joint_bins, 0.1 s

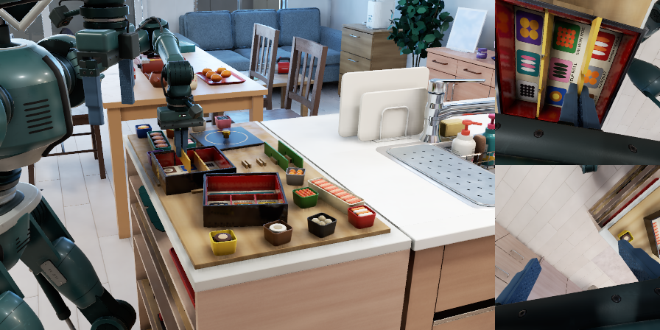R joints -21 135 47 96 -46 99 -143, 392 -273 359, 0 0 -100, 0 100 0, 110. L joints 115 65 -119 132 -86 81 4, 331 253 91, -2 2 -100, -86 -51 0, 3. Torso joints 375. Base. Camera 750 -1057 590, -17 92 -37, 98 18 0

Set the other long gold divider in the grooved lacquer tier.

128 128 128 128 128 128 128 255 127 130 128 129 126 126 127 0 128 128 128 128
